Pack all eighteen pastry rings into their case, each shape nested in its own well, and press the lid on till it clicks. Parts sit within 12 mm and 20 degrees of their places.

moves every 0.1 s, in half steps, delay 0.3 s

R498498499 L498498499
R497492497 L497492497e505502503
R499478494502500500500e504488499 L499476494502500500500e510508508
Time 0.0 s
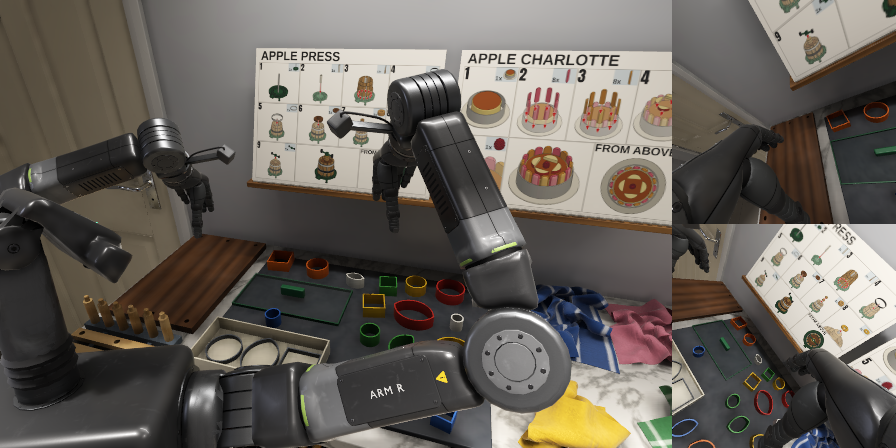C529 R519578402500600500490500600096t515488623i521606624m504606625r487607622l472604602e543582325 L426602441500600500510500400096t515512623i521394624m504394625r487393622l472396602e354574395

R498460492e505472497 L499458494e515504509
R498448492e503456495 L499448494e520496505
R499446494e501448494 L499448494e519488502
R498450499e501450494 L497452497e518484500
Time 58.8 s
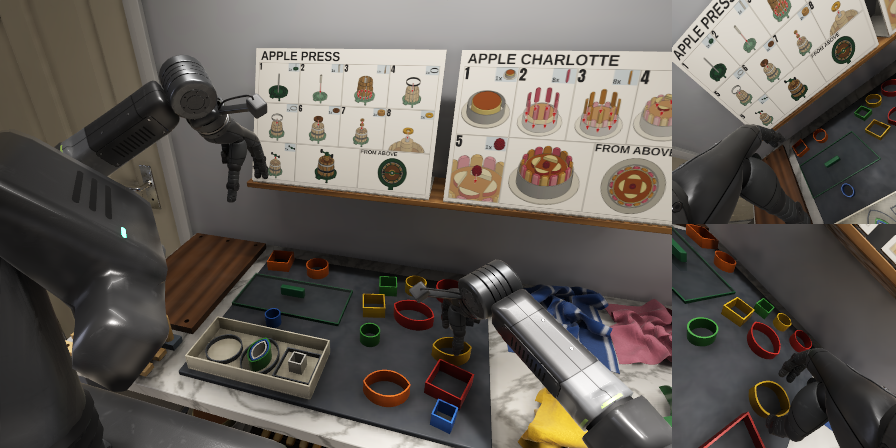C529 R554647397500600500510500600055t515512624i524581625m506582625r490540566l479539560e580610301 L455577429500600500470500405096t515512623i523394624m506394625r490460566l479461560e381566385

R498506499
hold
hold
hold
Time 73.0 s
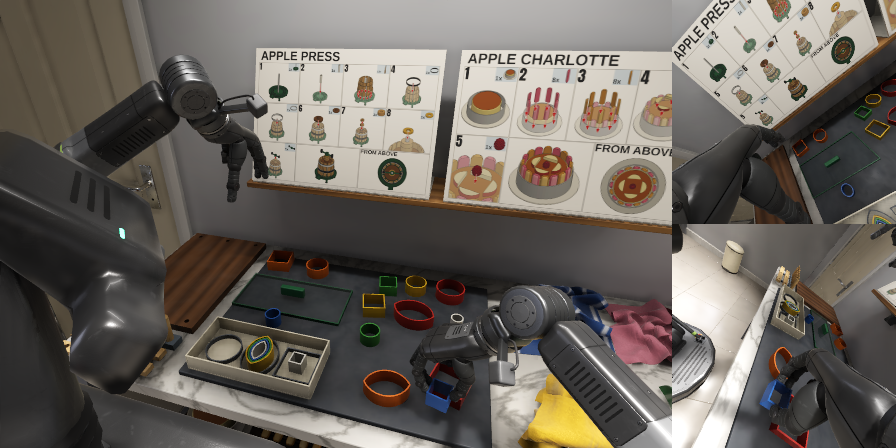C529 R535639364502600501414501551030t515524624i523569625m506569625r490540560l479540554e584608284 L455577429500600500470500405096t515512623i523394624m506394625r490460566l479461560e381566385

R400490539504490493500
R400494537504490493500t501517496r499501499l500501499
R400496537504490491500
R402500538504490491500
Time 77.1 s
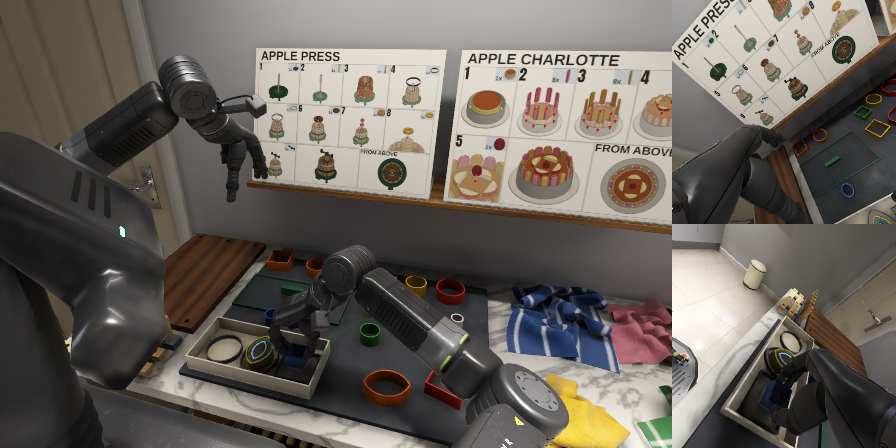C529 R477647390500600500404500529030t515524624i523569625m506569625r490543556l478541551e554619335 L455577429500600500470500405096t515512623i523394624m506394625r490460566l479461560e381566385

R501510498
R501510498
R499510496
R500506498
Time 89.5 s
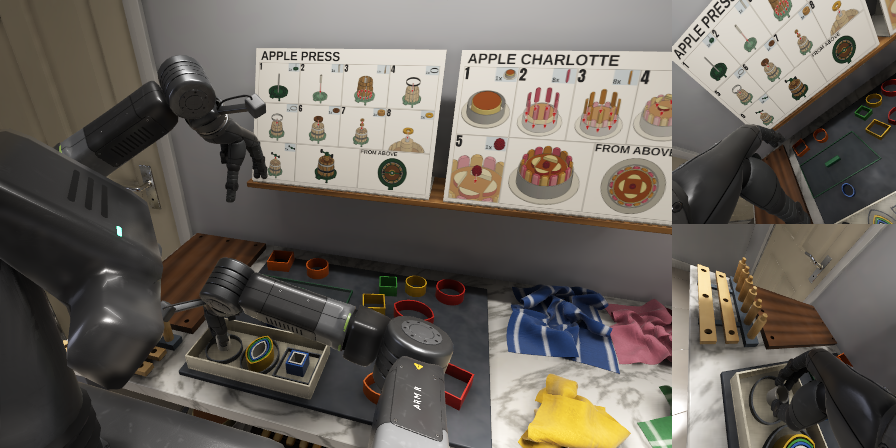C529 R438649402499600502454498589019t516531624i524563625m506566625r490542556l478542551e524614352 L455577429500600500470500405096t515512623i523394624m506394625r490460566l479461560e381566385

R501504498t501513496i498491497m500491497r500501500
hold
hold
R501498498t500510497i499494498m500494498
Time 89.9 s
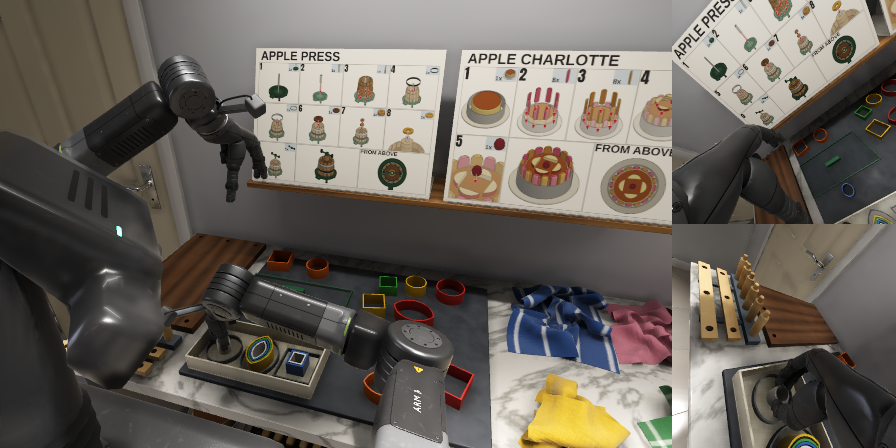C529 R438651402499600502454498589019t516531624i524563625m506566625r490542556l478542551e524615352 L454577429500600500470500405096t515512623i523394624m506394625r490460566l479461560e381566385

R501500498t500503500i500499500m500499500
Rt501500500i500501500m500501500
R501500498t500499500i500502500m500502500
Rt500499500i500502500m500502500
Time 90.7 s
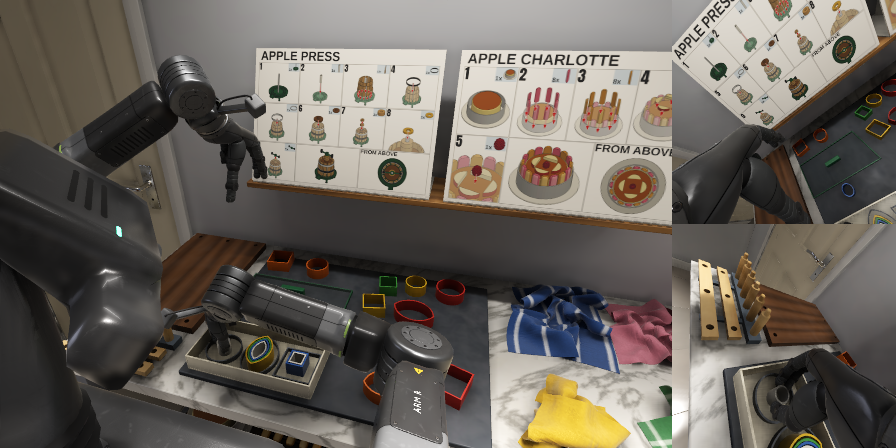C529 R438652401499600502454498589023t516528624i524565625m506567625r490543556l478542551e524615352 L455577429500600500470500405096t515512623i523394624m506394625r490460566l479461560e381566385

R507454504l500500504
R524458521r500500503l500500502
R543468539r500500502l500500502e521474501
R562480559r500500502
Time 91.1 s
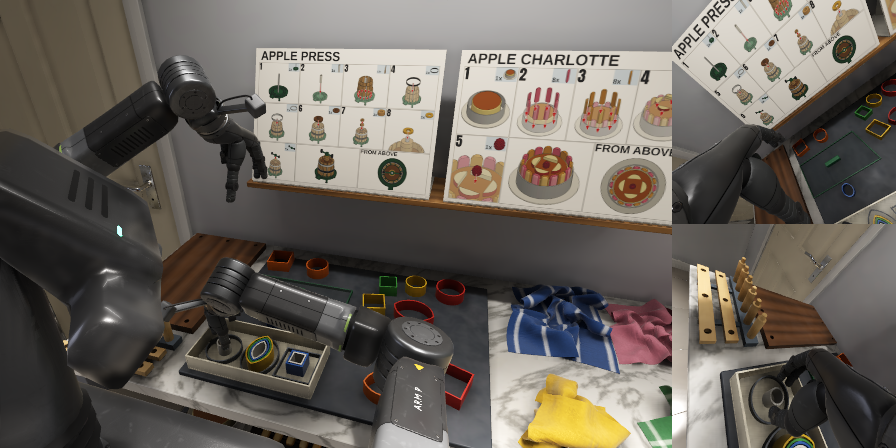C529 R438646402499600502454498589038t515520624i524573625m506574625r490540561l479539556e524612353 L455577430500600500470500405096t515512623i523394624m506394625r490460566l479461560e381566385

R572490569500500498500r500500502
R572502567r500500502l500500501
R559508556500500498500r500500502
R543516539l501500501
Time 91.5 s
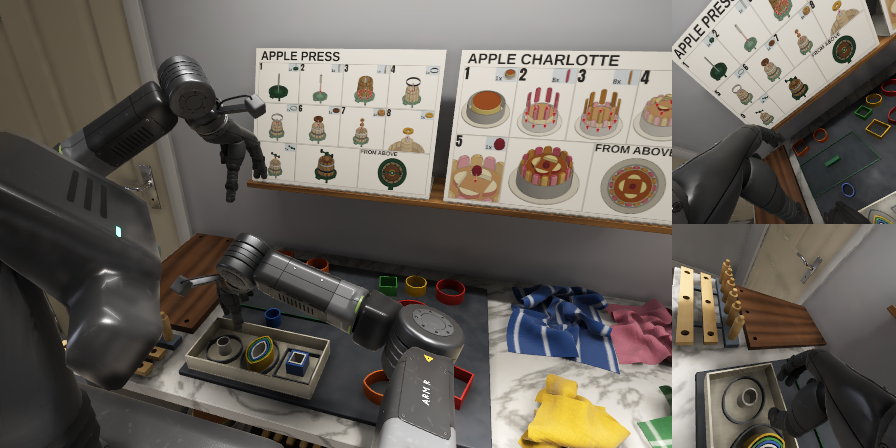C529 R448640412499600501454498589039t516520624i524574625m506574625r490540564l478540558e529608352 L455577429500600500470500405096t515512623i523394624m506394625r490460566l479461560e381566385

R526518522
R512516507
R506512501500502500500
R501506498
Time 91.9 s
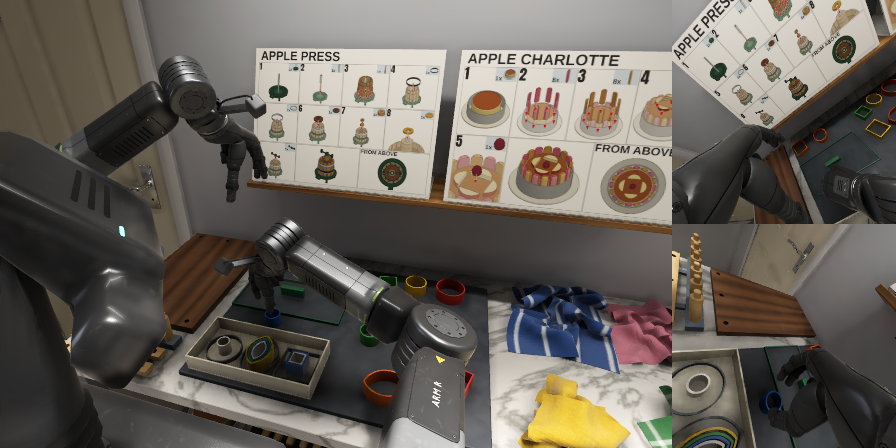C529 R459642422500600500453500589039t516520624i524574625m506574625r490540566l478540559e531608352 L455577430500600500470500405096t515512623i523394624m506394625r490460566l479461560e381566385

R500502498
hold
hold
R501498498
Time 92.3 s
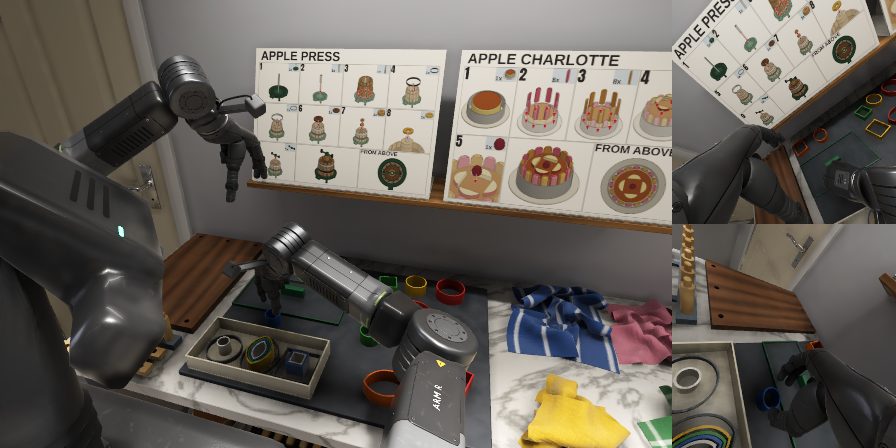C529 R460645424500600500454500589039t516520624i524574625m506574625r490540566l479540559e531609351 L454577429500600500470500405096t515512623i523394624m506394625r490460566l479461560e381566385

hold
R501500498
R503510497
R503522497500498500500
R501524498
R501520498
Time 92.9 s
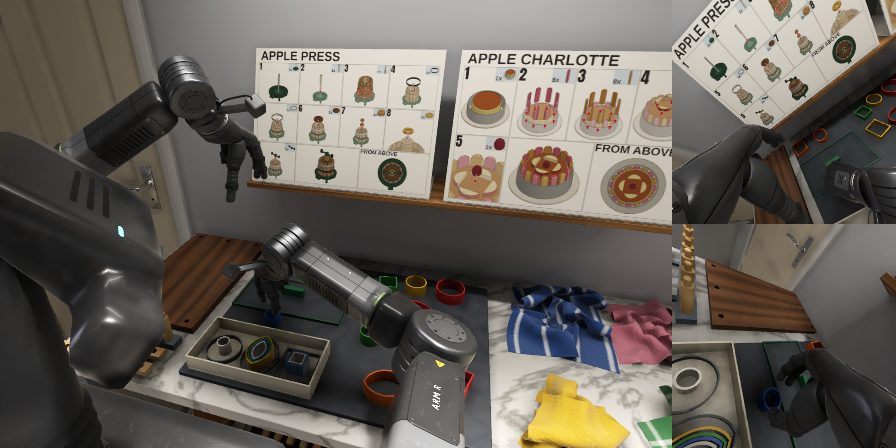C529 R460646424500600500454500589039t516520624i524574625m506574625r490540566l479540559e531610351 L454577429500600500470500405096t515512623i523394624m506394625r490460566l479461560e381566385

R501512498
R501506498
hold
hold
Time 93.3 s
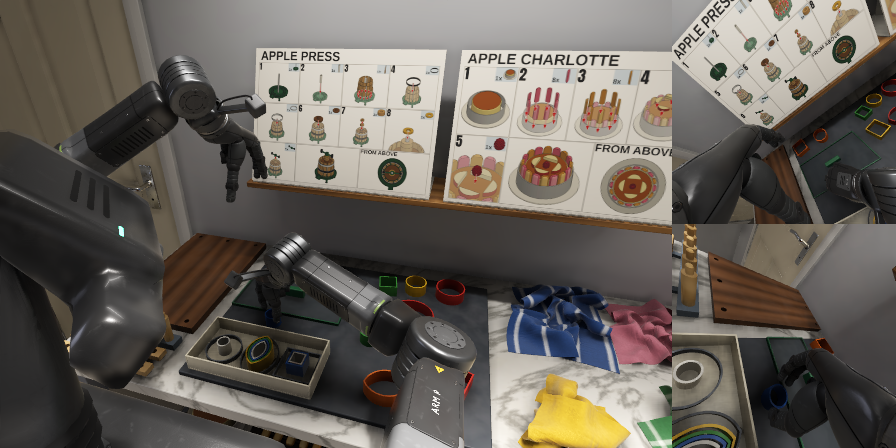C529 R460651424500600500453500588039t516520624i524574625m506574625r490540566l479540559e531612351 L455577430500600500470500405096t515512623i523394624m506394625r490460566l479461560e381566385

hold
R501498498t499505500i499495500m500496500
R501500498
Ri500495500m500496500
R501500498t500504500i500496500m500496500
Rt500499500i500501500m500496500
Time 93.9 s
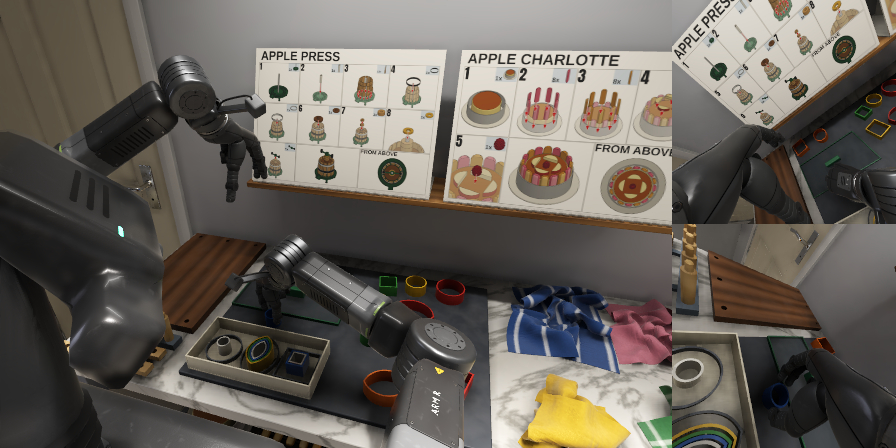C529 R460652424500600500453500588037t515521624i524573625m506573625r490540566l479540559e531613350 L455577429500600500470500405096t515512623i523394624m506394625r490460566l479461560e381566385

R501496498i500501500m500498500
R501482498t501507498i500496499r500500499
R501466496t501514498i499493499m500497499r500500497l500500497e501476506
R497450495t501509498i499496499m500498499
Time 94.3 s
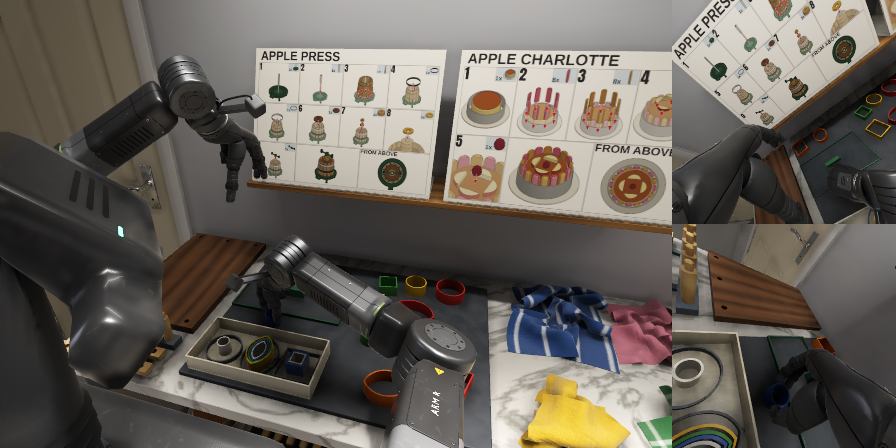C529 R460652424500600500453500588030t515524625i524569626m506569625r490540566l479540559e531613350 L454577429500600500470500405096t515512623i523394624m506394625r490460566l479461560e381566385

R494442491498500500500t501509498i499495499m500496498r500500497
R473446476493500498500t501510498i499494499m500495498r500500497l501501498
R455458460490500494500t501511497l501501498
R432476442485500491500t501512497i499493498m500495498r500500497l500501498
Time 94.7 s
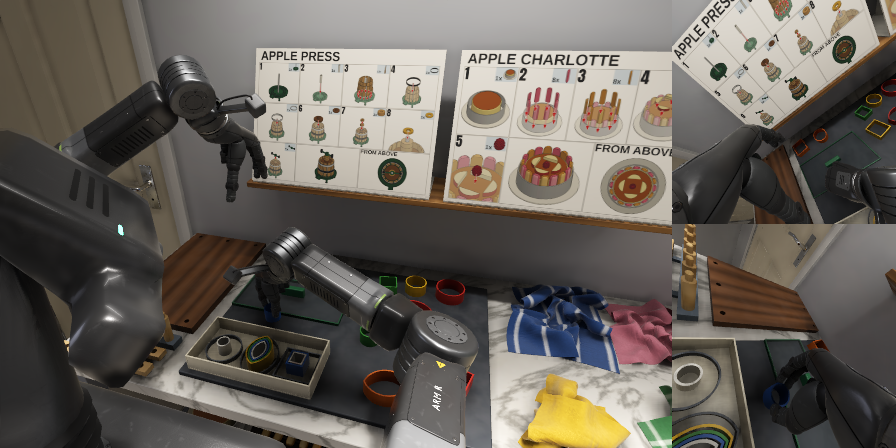C529 R460645424500600500454500589029t515525624i524569625m506569625r490540563l479540557e531608352 L455577429500600500470500405096t515512623i523394624m506394625r490460566l479461560e381566385

R422490435481500490500m500494498l500500498e445468518
R427502438484500492500t501512497r500501497l500500498e449454517
R442508448486500493500t501514497i499492498l500501498e460452512
R463510466491500496500t501516496i499491498m500493498r500501498l500501498e471468507
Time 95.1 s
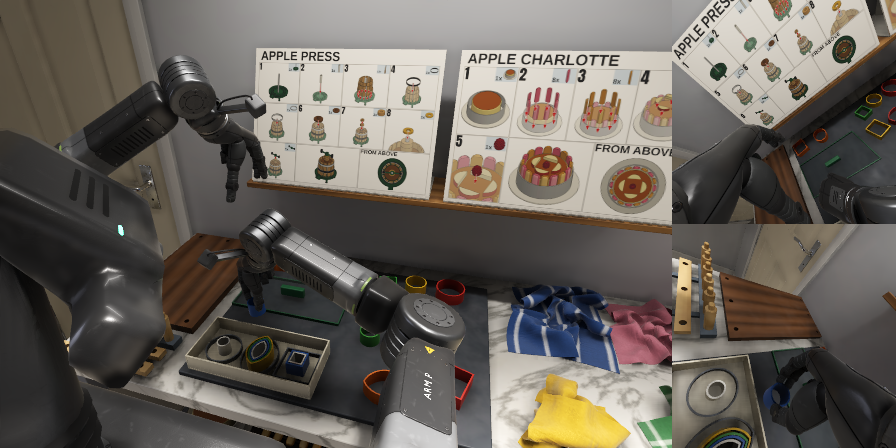C529 R451638416504600493454508588028t515525624i524568625m506569625r490540561l479541554e525604354 L455577429500600500470500405096t515512623i523394624m506394625r490460566l479461560e381566385

R481512480495500497500r500501498e481484505
R493510489e492490502
R499508496498500500500r500501499e498490500
R501502498
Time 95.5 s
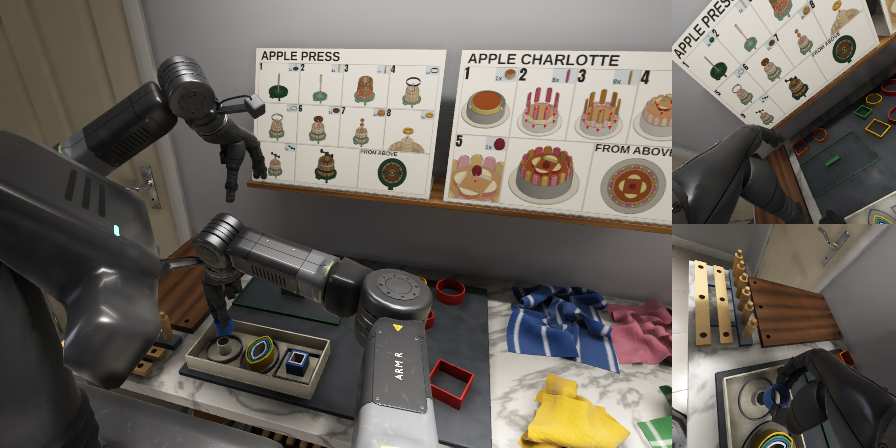C529 R438640405509598483454519587028t515526624i524568625m506568625r490541558l478542552e516595357 L454577429500600500470500405096t515512623i523394624m506394625r490460566l479461560e381566385

hold
hold
hold
hold
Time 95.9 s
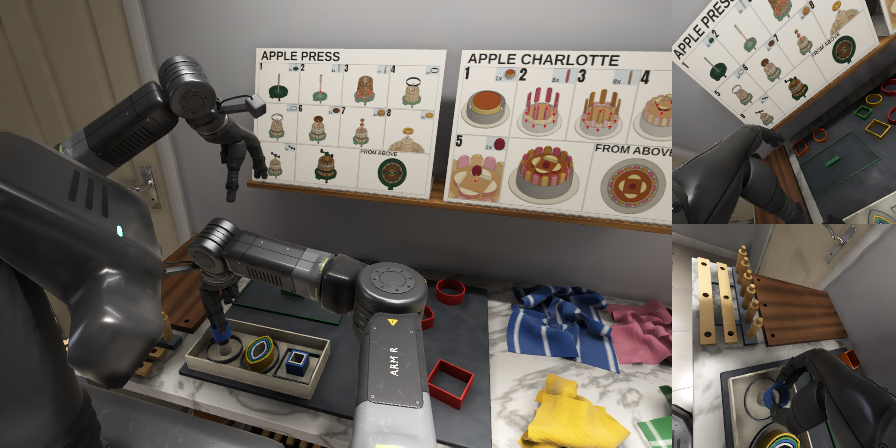C529 R437642404510598481455521587028t515526624i524568625m506568625r490542556l478542551e515593357 L455577430500600500470500405096t515512623i523394624m506394625r490460566l479461560e381566385

R501500498500500502500
R501506498501502504500
R501508498
R503508497500500502500
R503504495
R504502493
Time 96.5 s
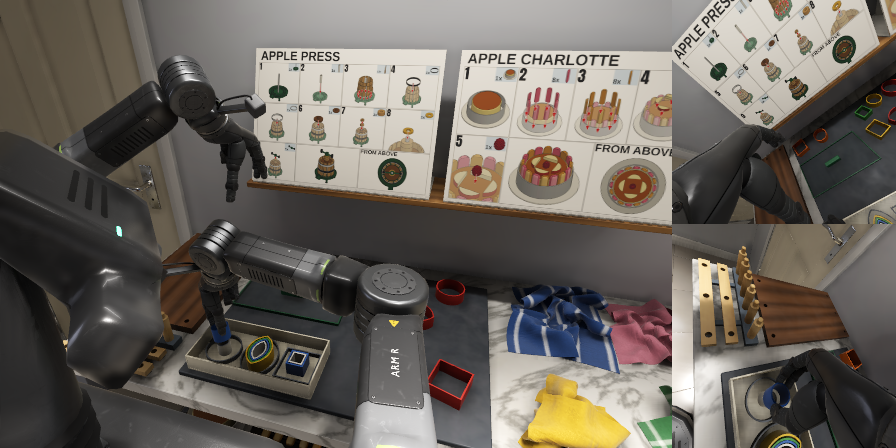C529 R437643404508598481455520587028t515526624i524568625m506568625r490542556l478542551e516594357 L454577429500600500470500405096t515512623i523394624m506394625r490460566l479461560e381566385

R506500490507500502500
R505502488514500507500
R506504490519500510500
R506508490521500511500
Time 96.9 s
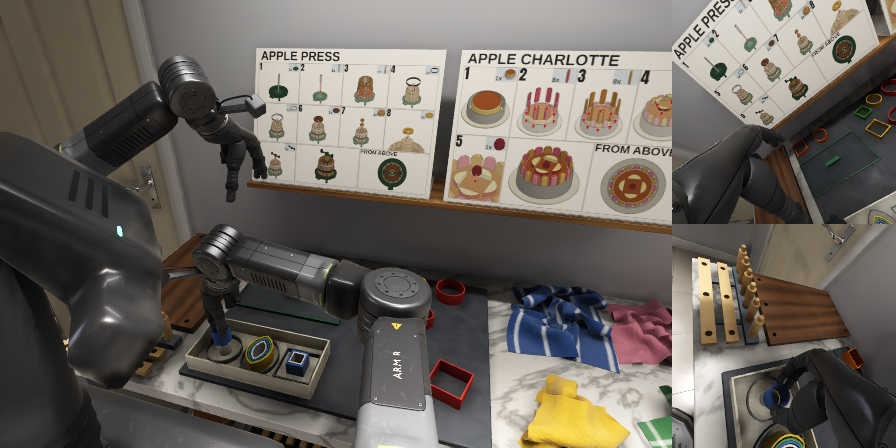C529 R438644403507598482455519587028t515526624i524568625m506568625r490542556l478542551e518595356 L454577430500600500470500405096t515512623i523394624m506394625r490460566l479461560e381566385

R506508490519500512500
R502508493514500507500
R499510496
R500510498
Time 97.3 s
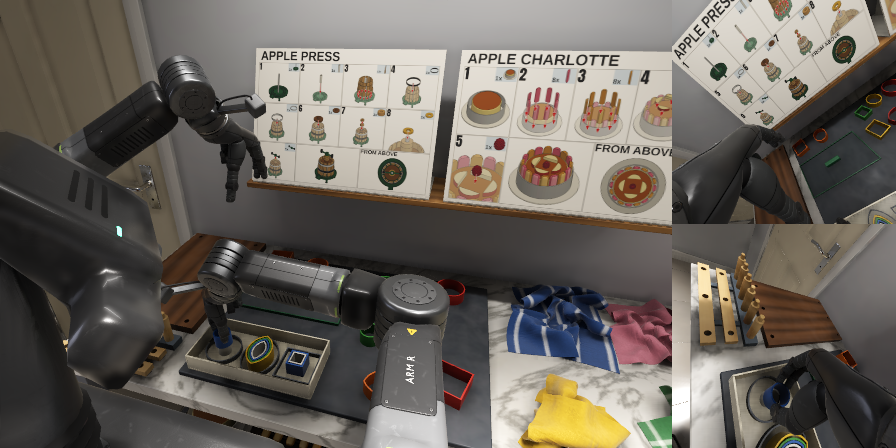C529 R438646402501600494454506589028t515526624i524568625m506568625r490542556l478542551e524598355 L455577429500600500470500405096t515512623i523394624m506394625r490460566l479461560e381566385

R500510498
R500508500
R500508500500500502500
R501510498
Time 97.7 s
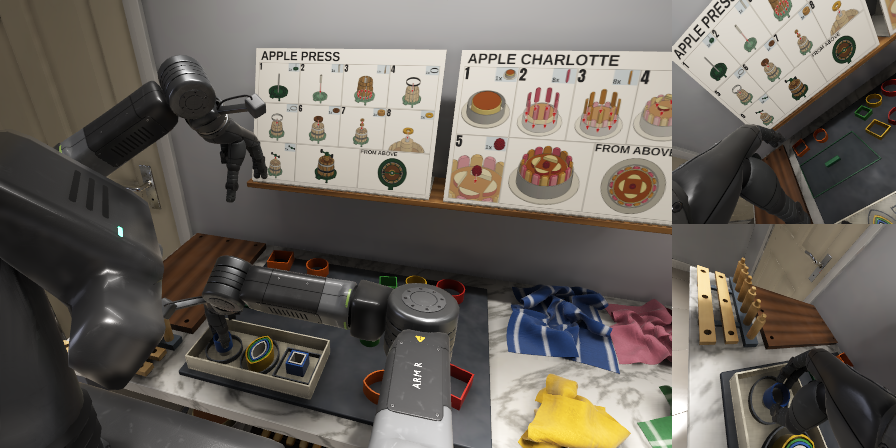C529 R438648402498600500454499589028t515526624i524568625m506568625r490542556l478542551e526600354 L454577429500600500470500405096t515512623i523394624m506394625r490460566l479461560e381566385

R501508498
hold
R500500498
hold
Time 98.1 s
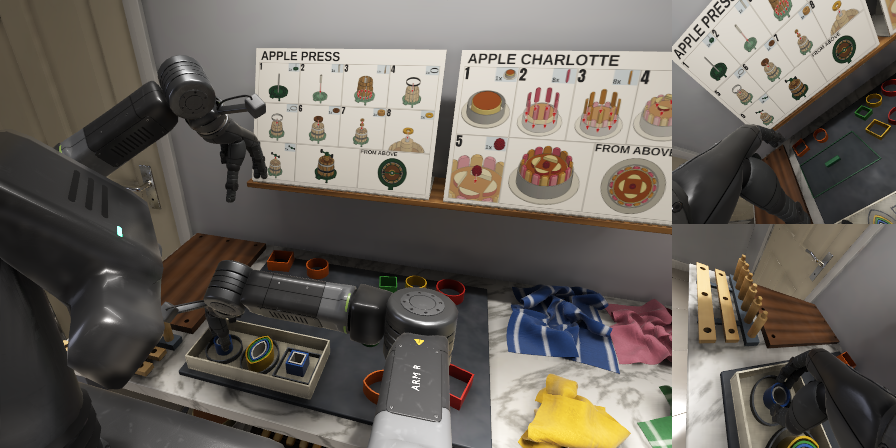C529 R438651402498600500454499589028t515526624i524568625m506568625r490542556l478542551e526602354 L455577430500600500470500405096t515512623i523394624m506394625r490460566l479461560e381566385

hold
R501498498
hold
Rt501510498i499495499m500495499r500501500
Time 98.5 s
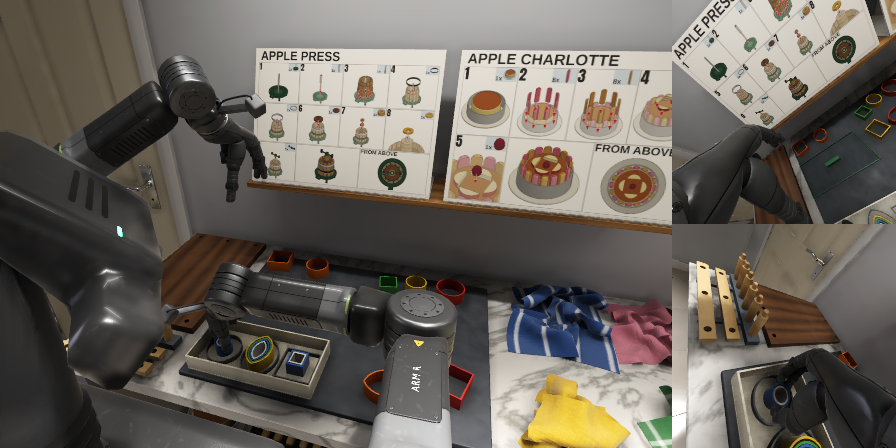C529 R438651402498600500454499589028t514526624i524568625m506568625r490542556l478542551e526602354 L455577429500600500470500405096t515512623i523394624m506394625r490460566l479461560e381566385

R501500498t500502500i500499500m500499500r500501500
Rt500499500i500501500m500501500r500499500
R501502498t500499500i500501500m500502500r500499500
Rt500498500i500502500m500502500
Rt500498500i500503500m500502500
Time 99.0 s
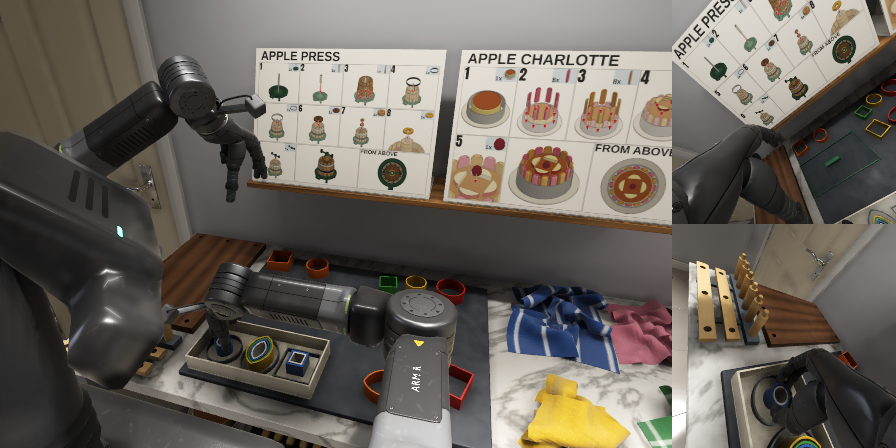C529 R438651402498600500454499589029t514525624i524568625m506569625r490543556l478542551e526602354 L454577429500600500470500405096t515512623i523394624m506394625r490460566l479461560e381566385

R501492498t500493500i500507500m500506500r500499502l500499501
R501480498t501493500i500507500m500507500r500498503l500498504
R501468498r500499506l500499503e500476502
R504458499l501499505
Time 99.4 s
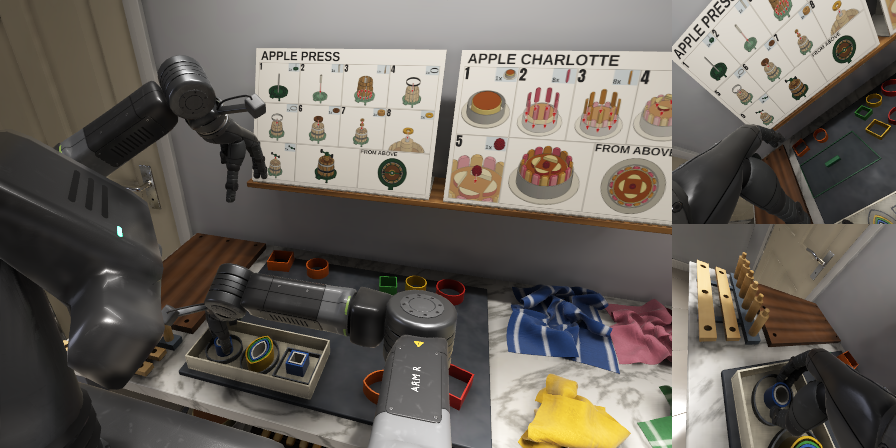C529 R438652402498600500454499589035t514522624i524572625m506572625r491542556l478542551e526603354 L454577430500600500470500405096t515512623i523394624m506394625r490460566l479461560e381566385

R514452505500502500500r500500503
R535456516500506500500r500500502l501499504
R558466527502510500500r500500502l500500502
R580476540502516500500l500500502
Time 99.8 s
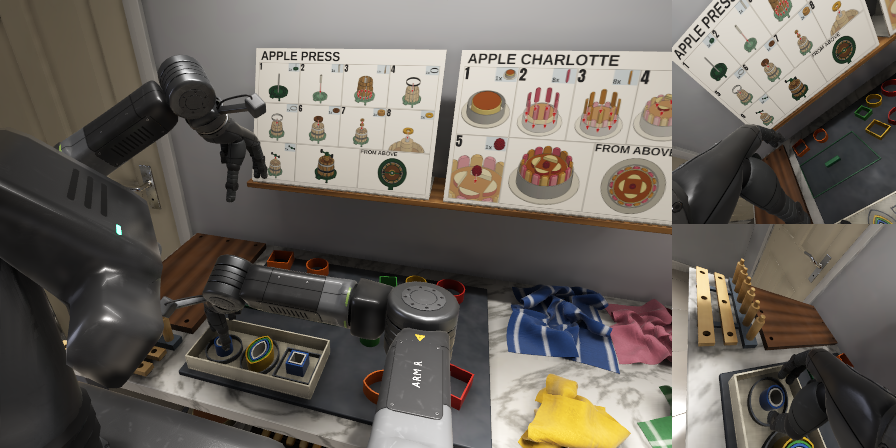C529 R438646402498600500454499589047t515516624i524578625m506578625r491540562l478540555e526599354 L455577429500600500470500405096t515512623i523394624m506394625r490460566l479461560e381566385

R594484547502518500500r499500502
R599486550502518501500
R599488550502518501500e545492481
R597492550502518500500e537490483
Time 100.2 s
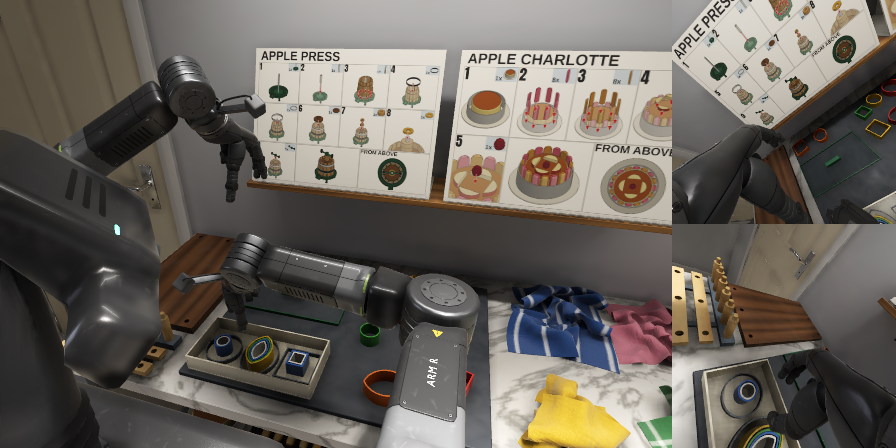C529 R452639410498600501462498593047t515516624i524578625m506578625r491540565l479539559e535595351 L455577430500600500470500405096t515512623i523394624m506394625r490460566l479461560e381566385

R599492552502520500500
R597492550502518500500
R599496550502518500500
R599500550504518499500
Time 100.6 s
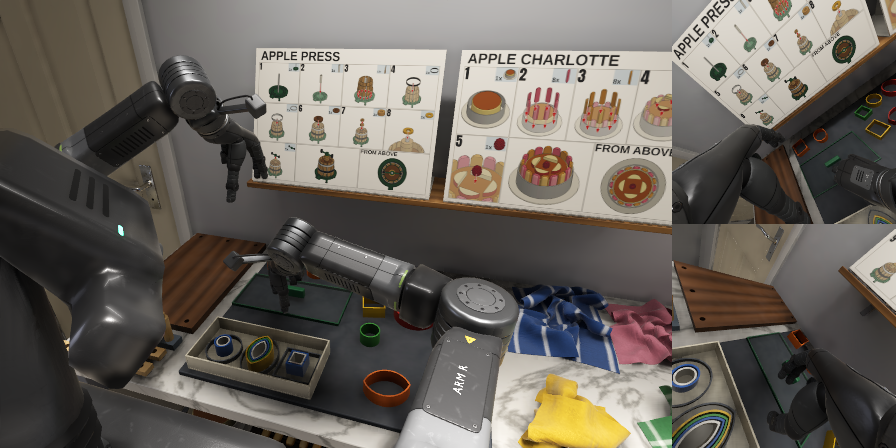C529 R470637420498600503473497596047t515516624i524578625m506578625r490540566l479539560e542594348 L455577429500600500470500405096t515512623i523394624m506394625r490460566l479461560e381566385

R599502550504520499500
R599504550502520500500
R597506550502518500500e502500500
R597510550504518499500e497498503
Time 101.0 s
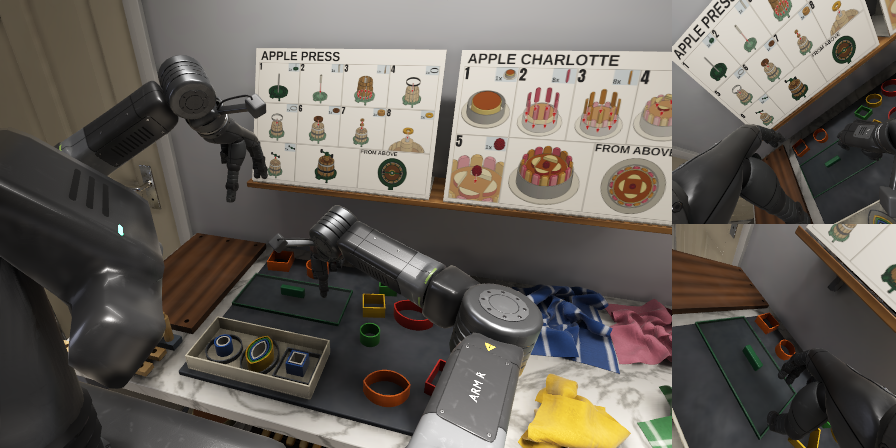C529 R494637433499600505488495599047t515516624i524578625m506578625r490540566l479539560e548595345 L455577429500600500470500405096t515512623i523394624m506394625r490460566l479461560e381566385

R594510547504518499500
R582510542501516498500
R564514534501514498500
R543518522
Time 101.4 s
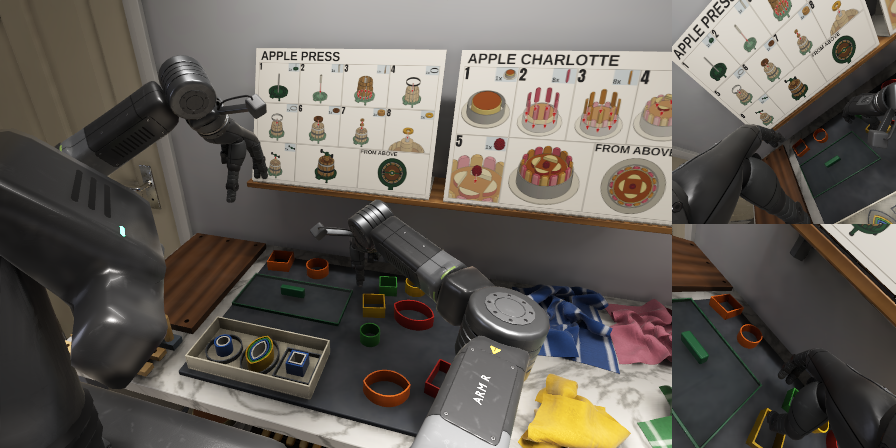C529 R515639444499600506502494600047t515516624i524578625m506578625r490540566l479539560e548595345 L455577429500600500470500405096t515512623i523394624m506394625r490460566l479461560e381566385

R526520512502506500500
R509514504
R502510500
R501506498
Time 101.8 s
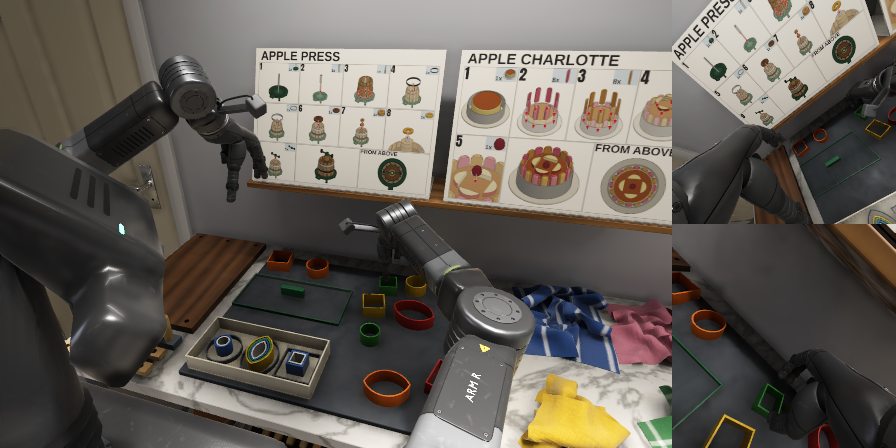C529 R527643451501600506510494599047t515516624i524578625m506578625r490540566l479539560e545597347 L455577430500600500470500405096t515512623i523394624m506394625r490460566l479461560e381566385

hold
hold
R499510496
R499522496
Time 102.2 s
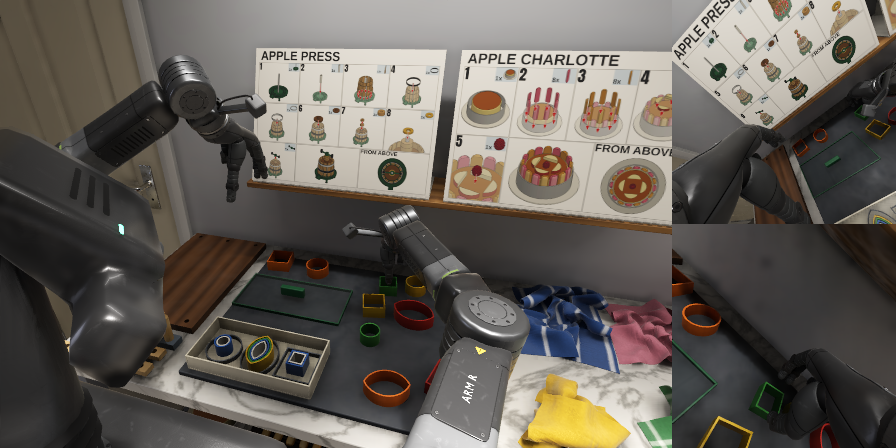C529 R528645451501600507511493599047t515516624i524578625m506578625r490540566l479539560e544598347 L455577429500600500470500405096t515512623i523394624m506394625r490460566l479461560e381566385

R499528496
R500524498
R500518498
R500508498
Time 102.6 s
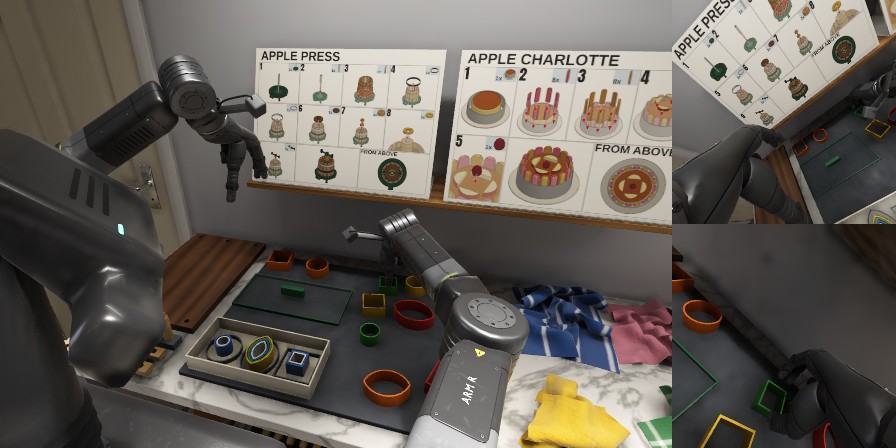C529 R528648451501600507511493599047t515516624i524578625m506578625r490540566l479539560e544600347 L455577429500600500470500405096t515512623i523394624m506394625r490460566l479461560e381566385

hold
hold
hold
hold
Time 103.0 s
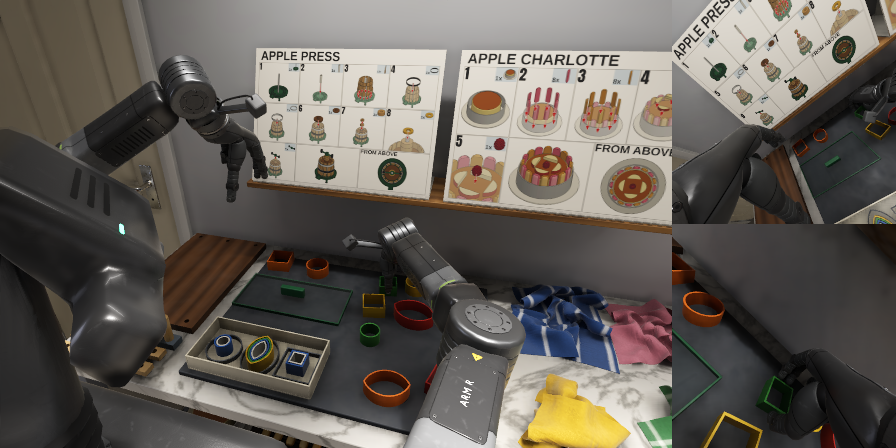C529 R528652451501600507511493599047t515516624i524578625m506578625r490540566l479539560e544602347 L455577429500600500470500405096t515512623i523394624m506394625r490460566l479461560e381566385

Rt500503500i500497500m500497500
R499498496t500505500i500495500m500495500
R499500496i500495500m500495500
Rt500504500i500495500m500495500
Ri500498500m500499500
R501496498t501510498i499496499m500496498r500501498l500500498
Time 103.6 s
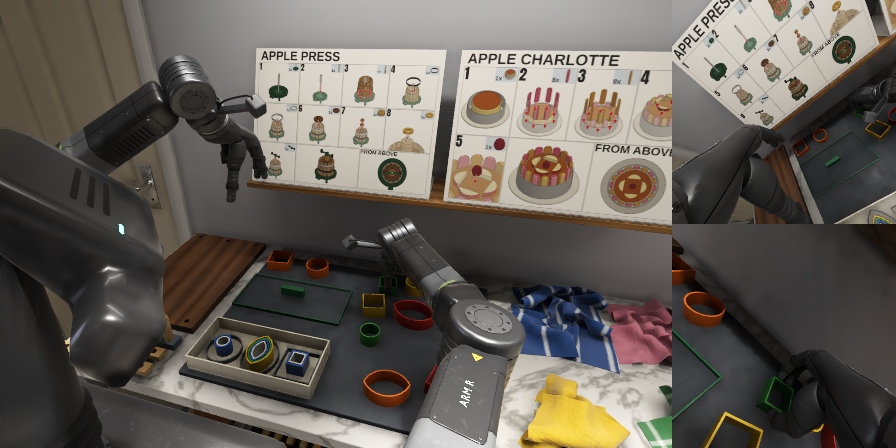C529 R528652451501600507511493599041t515518624i524574625m506574625r490540566l479539560e544602347 L455577429500600500470500405096t515512623i523394624m506394625r490460566l479461560e381566385

R501482498t501517497i499493499m500494498r500500497
R500466498t501517497m500493498l501500497
R497448495t501518496i499491498m500491498r500500497
R491440488i499490498r500500497l501501497
R479446472500502498500e520468491
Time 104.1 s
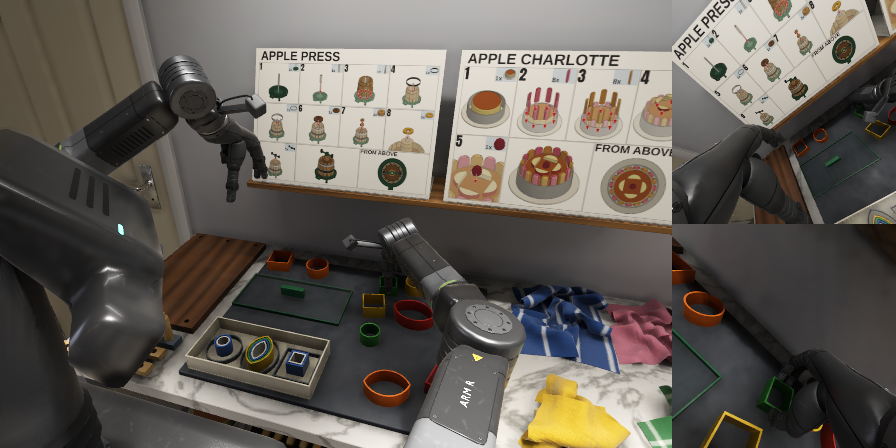C529 R528650451501600507511493599039t515520624i524573626m506574625r490540564l478539558e544600347 L455577430500600500470500405096t515512623i523394624m506394625r490460566l479461560e381566385

R462458454497504497500r500501497l500500498
R444472433495506497500l500500498
R429480421495506497500
R423488412493508496500r500501498l500501498e514484490
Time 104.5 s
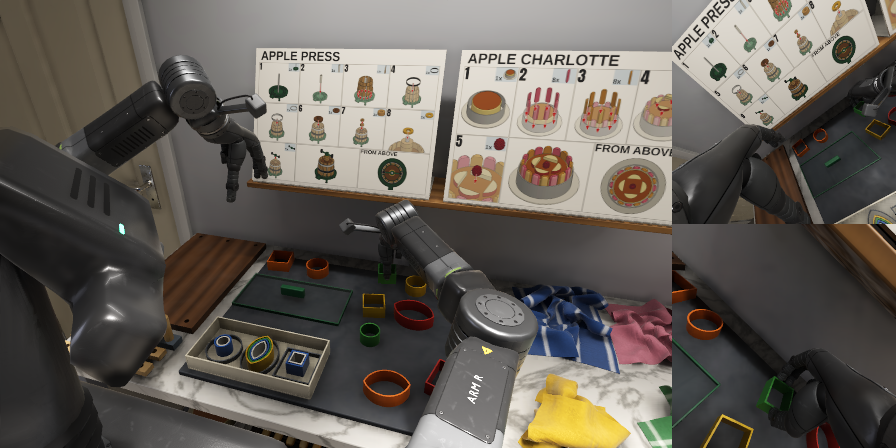C529 R526640449501600507512493599038t515520624i524573625m506573625r490540561l479540555e547596346 L455577429500600500470500405096t515512623i523394624m506394625r490460566l479461560e381566385

R423490412493508496500e505482497
R423492412493508496500e497486503
R423498412491508496500r500501499l500501499e489490507
R421502412491508498500e481492513
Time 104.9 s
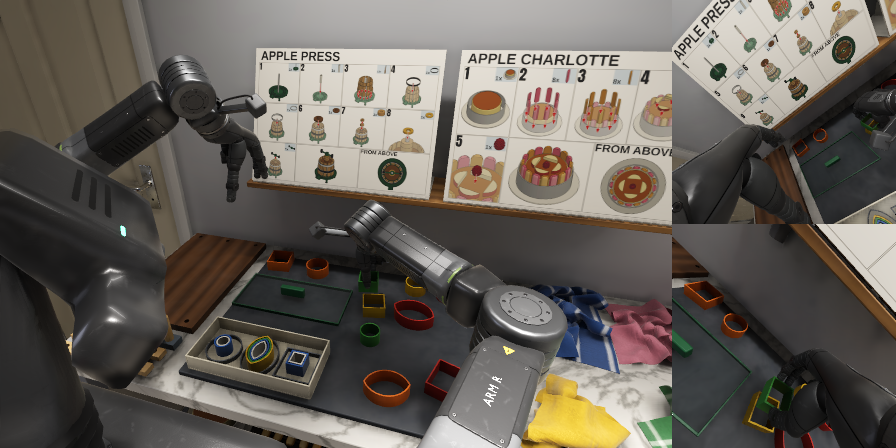C529 R510636431505600503517496598038t515520624i524573625m507573625r490541558l478541553e553591342 L455577429500600500470500405096t515512623i523394624m506394625r490460566l479461560e381566385

R423504414493508498500
R423508414493508496500
R424508416493508496500
R432510424493506498500
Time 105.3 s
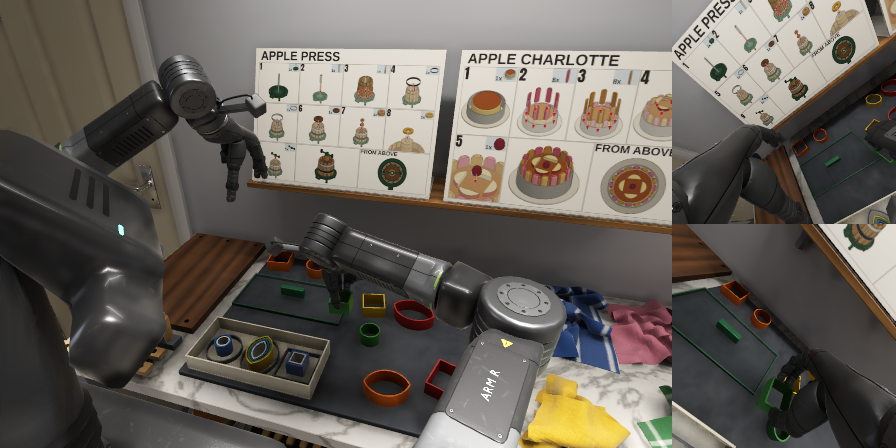C529 R494636412507600498523500597038t515520624i524573625m507573625r490542557l478542551e550589344 L455577429500600500470500405096t515512623i523394624m506394625r490460566l479461560e381566385

R445512437493506498500e465500519
R465514459
R480512476
R493512487
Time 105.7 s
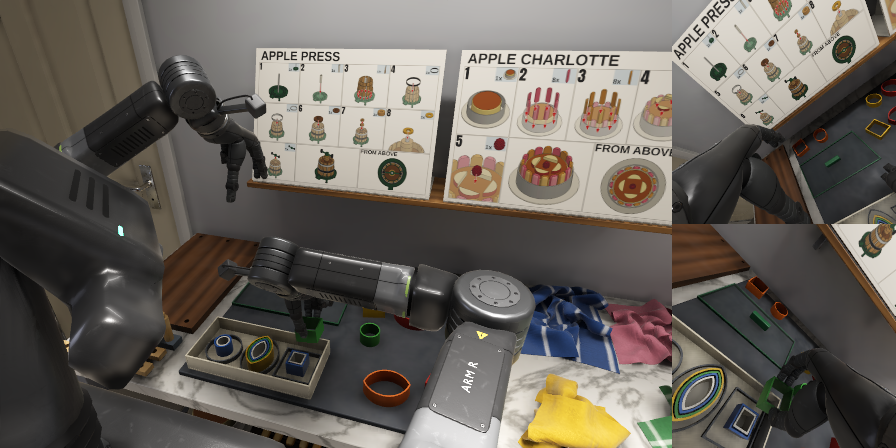C529 R480638396509599494528503596038t515520624i524573625m507573625r490542557l478542551e542590348 L454577429500600500470500405096t515512623i523394624m506394625r490460566l479461560e381566385

R499508494498500500500
hold
R500500498
hold
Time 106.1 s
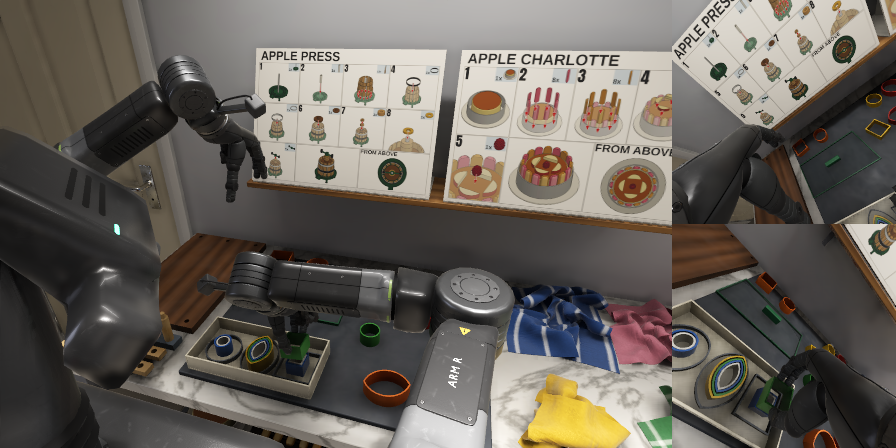C529 R476641392510599492529505596038t515520624i524573625m507573625r490542557l478542551e540591349 L455577430500600500470500405096t515512623i523394624m506394625r490460566l479461560e381566385

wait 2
R502500500
R504506499500502500500
R504508499
R502508500500502500500
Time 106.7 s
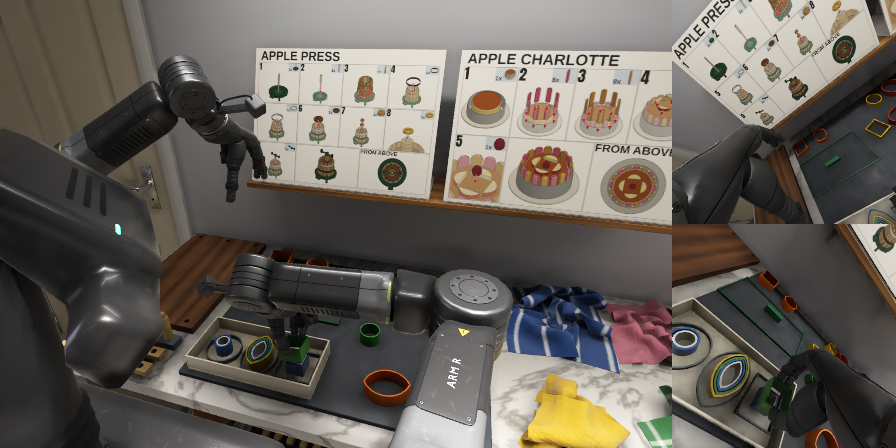C529 R476642392510599491529505595038t515520624i524573625m507573625r490542557l478542551e540591349 L455577429500600500470500405096t515512623i523394624m506394625r490460566l479461560e381566385

R501508498
R504506493
R506502490505500503500
R505502488512500505500
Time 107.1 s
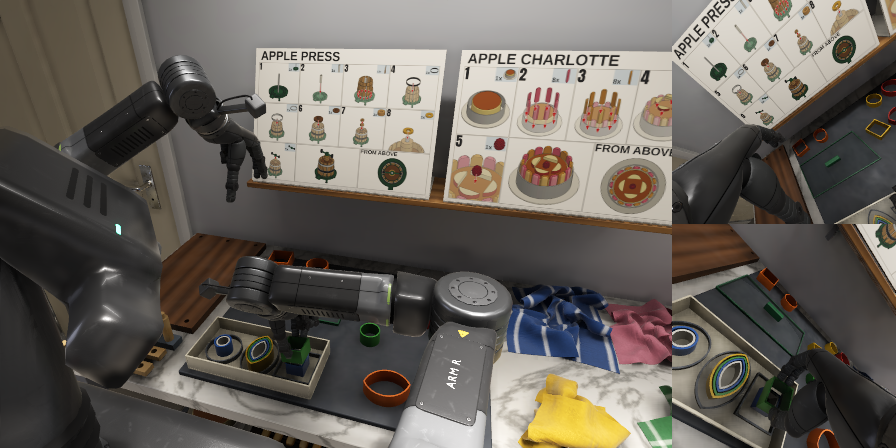C529 R476643392510599491530505595038t515520624i524573625m507573625r490542557l478542551e540592349 L455577429500600500470500405096t515512623i523394624m506394625r490460566l479461560e381566385

R505506488516500508500
R504508491519500510500
R502508493517500510500
R503510495510500506500
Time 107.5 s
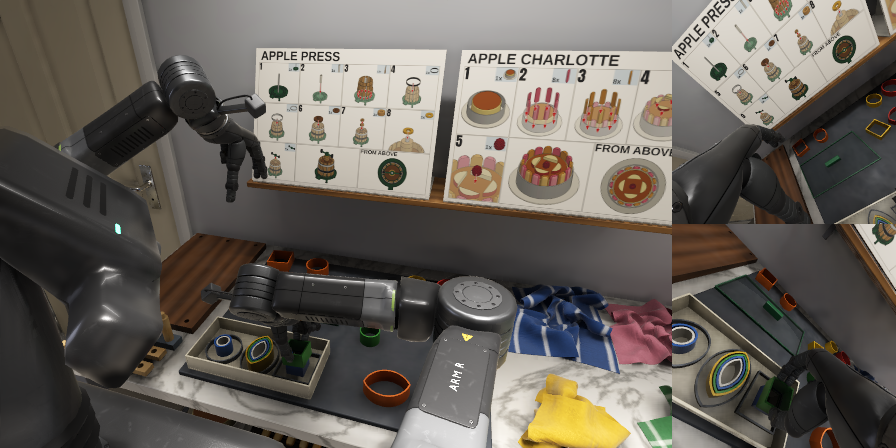C529 R477645391507600497530501595038t515520624i524573625m507573625r490542557l478542551e543595348 L455577429500600500470500405096t515512623i523394624m506394625r490460566l479461560e381566385

R501510498
R500510498
R498510499
R500510498
